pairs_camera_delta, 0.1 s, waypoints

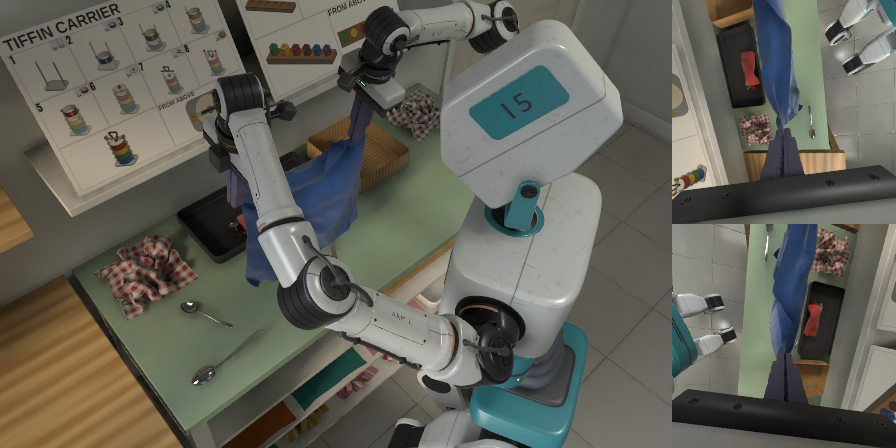R 41 -185 1186, -16 52 84, -63 -71 32, 2. L -180 -47 1056, -16 52 84, 63 71 -32, 2. Base. Camera 1942, 0 -67 -74

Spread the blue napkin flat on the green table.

R: position x=+0 y=+0 z=+1 grip=-2 | L: position x=+0 y=+0 z=+0 rotation rx=+0.7 ry=+0.1 rz=+0.1 grip=+1 | base forward=+0 left=+0 turn_left=+0.0
